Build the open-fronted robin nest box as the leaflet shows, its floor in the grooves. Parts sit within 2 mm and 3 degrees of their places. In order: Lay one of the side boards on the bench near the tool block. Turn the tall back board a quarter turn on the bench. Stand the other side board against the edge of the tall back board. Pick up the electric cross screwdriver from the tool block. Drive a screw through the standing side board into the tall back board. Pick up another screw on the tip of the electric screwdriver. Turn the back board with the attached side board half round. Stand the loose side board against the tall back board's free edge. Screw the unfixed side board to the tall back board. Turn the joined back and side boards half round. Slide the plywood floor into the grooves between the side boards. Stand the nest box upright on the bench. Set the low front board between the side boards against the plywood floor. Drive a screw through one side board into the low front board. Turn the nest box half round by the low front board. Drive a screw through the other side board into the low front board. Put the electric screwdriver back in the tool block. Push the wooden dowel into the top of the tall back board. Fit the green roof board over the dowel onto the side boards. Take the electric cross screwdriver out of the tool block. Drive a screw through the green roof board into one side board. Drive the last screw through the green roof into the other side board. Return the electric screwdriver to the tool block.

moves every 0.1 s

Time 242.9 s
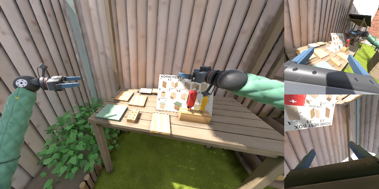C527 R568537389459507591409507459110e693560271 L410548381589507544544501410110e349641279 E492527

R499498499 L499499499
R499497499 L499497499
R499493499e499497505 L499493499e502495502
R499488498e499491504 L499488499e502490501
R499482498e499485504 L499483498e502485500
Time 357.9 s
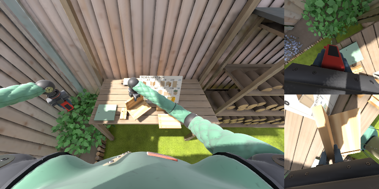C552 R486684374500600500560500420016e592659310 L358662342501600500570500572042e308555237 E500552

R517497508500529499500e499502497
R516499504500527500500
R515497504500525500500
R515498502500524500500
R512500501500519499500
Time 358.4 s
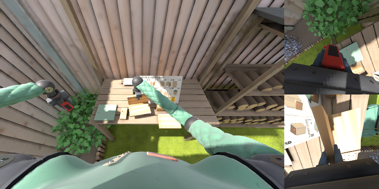C552 R494684377500600500514501401016e592663304 L357662342501600500570500572042e308555237 E500552

R509505500500514500500
R505508501500507500500e497502498
R503511499e498501500
R502511499e497500501
R501512498499500500500e496501500
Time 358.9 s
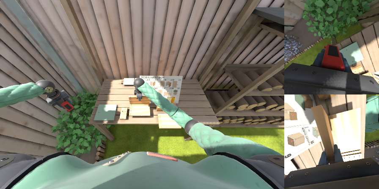C552 R496690378500600501501501400016e592665300 L357662342501600500570500572042e308555237 E500552

R501510499
R501510499
R500511499
R501511499
R501509499
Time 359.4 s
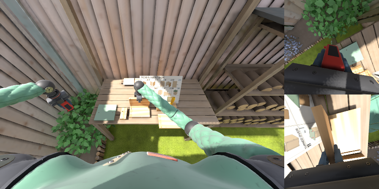C552 R496697378500600500501500400016e592666298 L357662342501600500570500572042e308555237 E500552

R501507499500500500534
hold
R501499498
hold
hold
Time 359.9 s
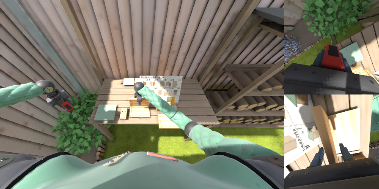C552 R496699378500600500501500400050e592667298 L357662342501600500570500572042e308555238 E500552

hold
hold
hold
R501489499
R501478499e497495510
R502467500501500501500e499493511
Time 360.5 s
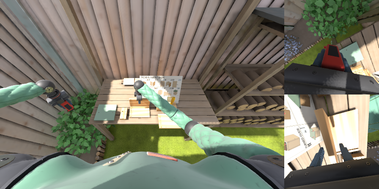C552 R496695378500600500501500400050e592666299 L357662342501600500570500572042e308555238 E500552

R507462499502500503500e504494508
R521464499506501510500e522499492
R535471499511502516500e540503474
R545474499514502520500e551504461
R546476498514501520500
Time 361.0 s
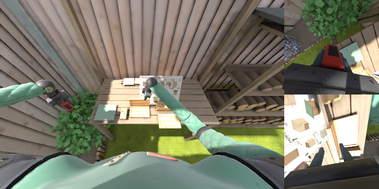C552 R510677378477596517497516401050e608666290 L358662342500600500570500572042e308555237 E500552

R547477499515501521500
R546477499515501521500
R546477499515502521500
R546477498515502521500e539494445
R548479495516502520500e538491442
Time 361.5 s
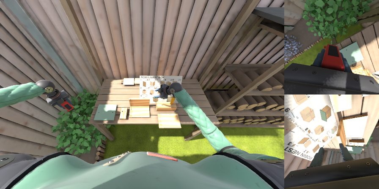C552 R534665378445573541484539409050e632665261 L357662343501600500570500572042e308555238 E500552

R550481491518502519500
R547488484519502515500
R545495478520504512500
R538505470521505507500e524481430
R530514465520506502500e518480433
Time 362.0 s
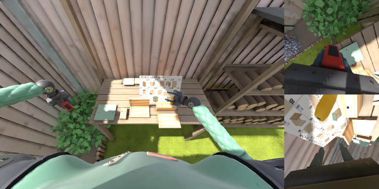C552 R555662368436543564470562428050e648657226 L356662343501600500570500572042e307555239 E500552

R523522461519506497500e503487433
R517528458517507493500e486496432
R511530458515508491500
R509532457515508490500
R508531457514508489500
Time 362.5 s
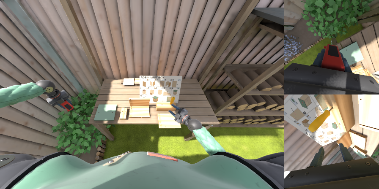C552 R562677347450529582473584453050e643653190 L356662343501600500570500572042e307556239 E500552

R508531457514508489500
R508531457514508489500
R508530459514508490500
R508531457514508490500
R508531456514508489500
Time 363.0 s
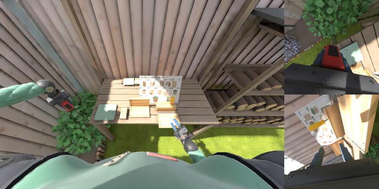C552 R566694325467514593486597480050e627649163 L357662344501600500570500572042e307556240 E500552

R508530457514507489500
R507530458514507490500
R505528470511506492500
R502525486507505495500e474509495
R500518501504502497500e482513504
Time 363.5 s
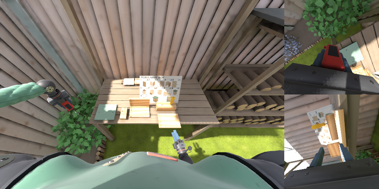C552 R569708310478500597499600499050e614647152 L357662344501600500570500572042e308556241 E500552

R499513507e491512508
R500507506e497507507
Re498503503
R501500499
hold
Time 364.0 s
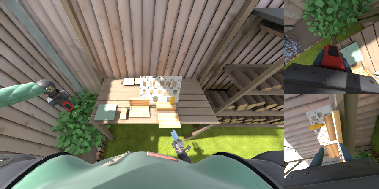C552 R568711312478499598500600501050e612650154 L357662344500600500570500572042e308556240 E500552

hold
hold
hold
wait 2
R501500499
hold
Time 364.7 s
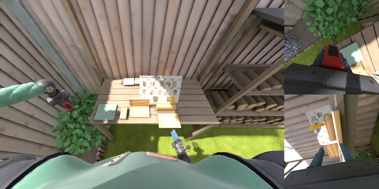C552 R568712312478500598500600500050e612650154 L357662344500600500570500572042e308556240 E500552

hold
hold
R500506504
R498512509
R497517515
R497518519
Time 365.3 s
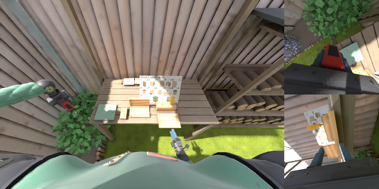C552 R567716316478499598500600501050e611654158 L357662344500600500570500572042e308556240 E500552

R497514521
R496507520
R496502519
R496500519
R497498517
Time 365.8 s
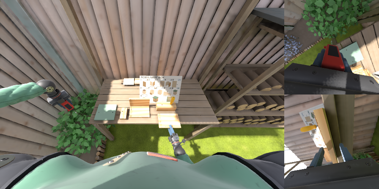C552 R565720326478499598500600501050e609661167 L357662344500600500570500572042e308556240 E500552

R498499512
R499499507
hold
R501499499
R501499499500500500460
R501499499500500500460
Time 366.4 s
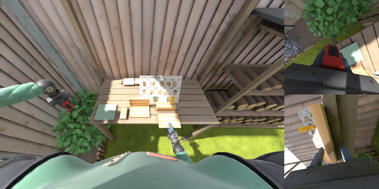C552 R564720331478500598500600500050e608663170 L357662344500600500570500572042e308556240 E500552

R501499499500500500460
hold
hold
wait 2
R501499499500500500460
R501499499500500500480
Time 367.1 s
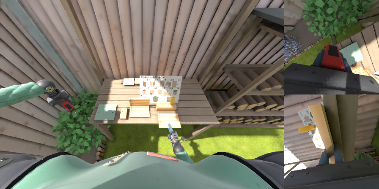C552 R564720331478500598500600500016e608663170 L357662344501600500570500572042e308556240 E500552

hold
hold
R501496499
R501492499
R501487499
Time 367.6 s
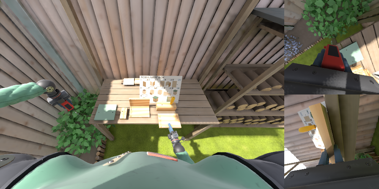C552 R564719330478500598500600500016e608662169 L357662344500600500570500572042e308556240 E500552

R500485499
R500489500
hold
hold
hold
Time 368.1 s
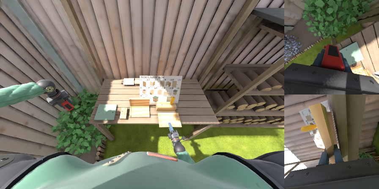C552 R564715331478500598500600500016e608662168 L357662344501600500570500572042e308556240 E500552

L507502499505500503500
L514506499512499506500
L521511499518499509500
L525512499521499511500
L528513499522499512500
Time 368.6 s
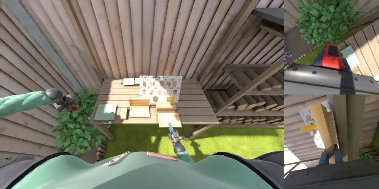C552 R564715331478500598500600500016e608662168 L365668344486596526569491572042e308557240 E500552

R501498499500500500500 L529513499523499512500
R501493498495499500500 L529513499524500512500
R501488496488497500500 L528512498523500511500
R501482493482495500500 L528512498523499511500e507541513
R501478491478493500500 L528511498524499512500e510548514
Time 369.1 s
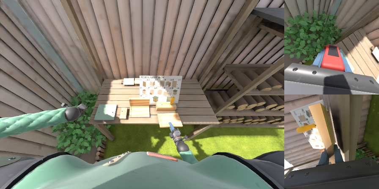C552 R564710329473520594501598479016e611658164 L379676344467572561572477566042e309572244 E500552

R501475490476492500500 L530511498524499512500
R501475490476492500500 L531511496524499512500
R501477492477492500500 L534512494524499511500
R500477493476492501500 L537513491524500511500
R499477495477491502500e544495534 L541514488523501510500
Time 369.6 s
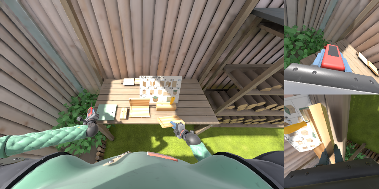C552 R564700325462555574506582442016e625652166 L394682343456537582577467556042e318603249 E500552

R498477498477490503500e552494547 L545514485522501508500
R497479501478489504500e554492557 L548514481519502506500
R496480504478488506500 L550513478517503504500e532550503
R495482507478488507500 L548513476513504501500e529542502
R494482511479488508500 L548513475509505498500e527537499
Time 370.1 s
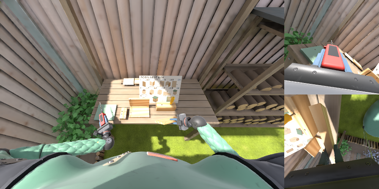C552 R560688326443576532517549414016e650648194 L420691331459503591582458539042e334632250 E500552

R493482514480487509500 L547512474506506497500e525531497
R492483515481487510500 L546511472503506495500e524528496
R491482518480487511500 L547512470502507494500e524527495
R488483519480488511500e490517561 L547511471502507494500e524526495
R480482522479489509500e475526563 L547511471502507494500e525525495
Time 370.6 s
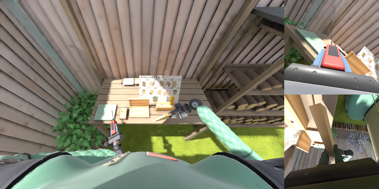C552 R555680334428568490532520407016e655650226 L445698317470501595581448527042e346647247 E500552

R470482523479491506500e468527566 L547512471501507494500e526525495
R459486521484496499500e468522561 L546512471501507494500e527524495
R451493515490501492500 L546511472501507494500e527523495
R446499509496506487500 L547512470501508494500e529523494
R445503504501510483500 L547511470502508494500e530523494
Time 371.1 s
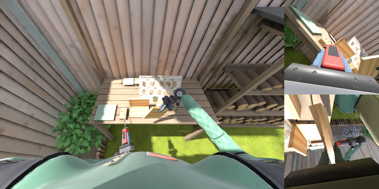C552 R532677342435572475532496405016e640661253 L470705301483502598578439515042e361660243 E500552

R445506501504511480500 L547511470502507494500e531522495
R447506500505511480500 L547511471501507494500e532521495
R447506501506512479500 L548512470501507494500e533520494
R449506501506512480500 L545511473501507495500e532519495
R448506500506512479500 L541511479501506495500e530516497
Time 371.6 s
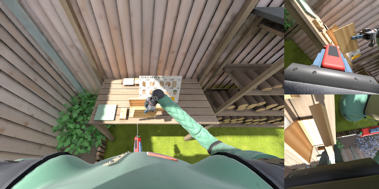C552 R504681343464593494510498401016e619669269 L495711287495501600573431504042e378671240 E500552

R451507499505511481500 L533511488501505496500e524512500
R467510499503507487500 L519509499e515507504
R485515499501503494500 L506506507500501499500
R498512499 L501503509
R501507499 L501502506
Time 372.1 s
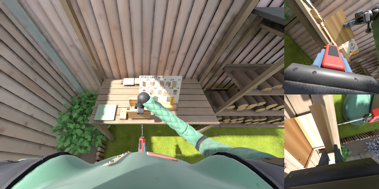C552 R493688342480598500501500400016e604673276 L502716288498501600570429502042e385674241 E500552

R502504499 L501501504
R501504499 L500501504
R501503499 L499501504
R500502499 L499500503
hold
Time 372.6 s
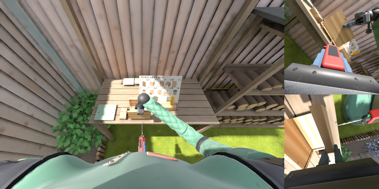C552 R493690343479598500501500400016e604673275 L502717290498501600570429502042e385674242 E500552

hold
R501498499
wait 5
L500499500
hold
hold
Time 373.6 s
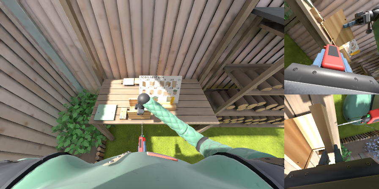C552 R493690343479598500501500400016e604673275 L502717291498501600570429502042e385674242 E500552

hold
R500503499500500501500
R500507499
R500511499500500501500
R500512500500500501500
R500509501
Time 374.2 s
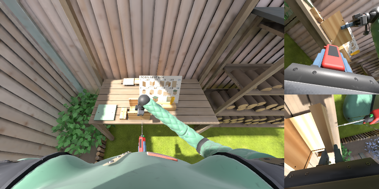C552 R493695343478597500501500400016e604674273 L502717291498501600570429502042e385674242 E500552

R500504502
R500501503
R500501504
hold
R500502500501499501529
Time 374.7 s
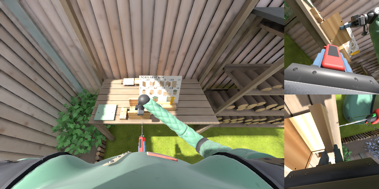C552 R493696344478597499501499400016e604674274 L502717291498501600570429502042e385674242 E500552

hold
hold
hold
hold
R500498499500500500500
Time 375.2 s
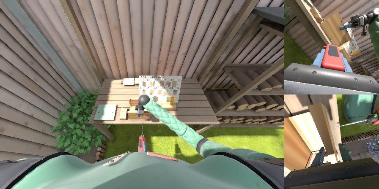C552 R493697344477597500502500400045e604674273 L502717291498501600570429502042e385674242 E500552

hold
hold
hold
hold
R501498499
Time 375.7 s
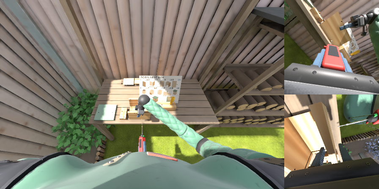C552 R492697344477597499502500400045e604674273 L502717291498501600570429502042e385674242 E500552

hold
R500498499
hold
hold
hold
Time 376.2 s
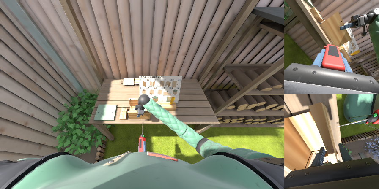C552 R492697344477597499502500400045e604674273 L502717291498501600570429502042e385674242 E500552

hold
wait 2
R502490499
R504480499e503496508
R506471500501498499500e505493514
R508467501502494499505e506491518
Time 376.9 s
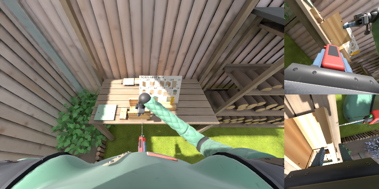C552 R494690344478597500503500400045e605673276 L502717291498501600570429502042e385674242 E500552

R505473503503486498500e507488524 L500499499
R503482504505479496500
R501488505506476495500
R501490505506476495500
R500490505506476496500 L500498499
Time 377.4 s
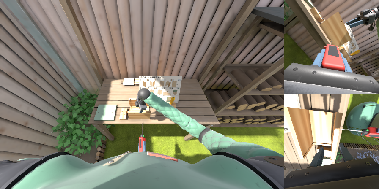C552 R495681347484599502537508407050e609666289 L502717291498501600570429502042e385674242 E500552

R500490505506475496500
R500491504505475497500e509481527
R499493504504475498500
R498494503503475499500
R498494502502475500500
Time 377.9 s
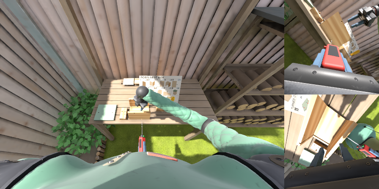C552 R495677349487599504575512435050e614657301 L502717290498501600570429502042e385674242 E500552

R498495501501475501500
R497495501501475501500
R497497499500474502500
R497497499500475502500
R497498501500475501500e504484517
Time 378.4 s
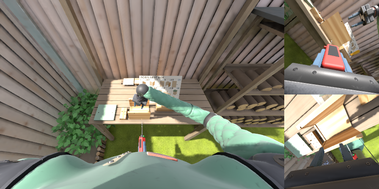C552 R493676350484599499596515475050e617650308 L502717290498501600570429502042e385674241 E500552

R498498504501475500500
R499499509502474499500
R500500513503475498500
R501499518505475497500
R503500521507476496500
